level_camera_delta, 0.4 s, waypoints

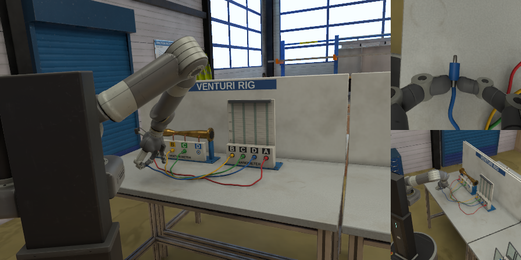R -256 410 1284, -39 88 27, 50 -4 86, 7, tips 0 -19 158, 30 103 172, 0 11 161, -30 109 170. Base. Camera 479, -1 20 98, 100 6 0

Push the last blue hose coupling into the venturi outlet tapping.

R544491527500535500493t500512493i500501499m500481488r500499500 B500500500
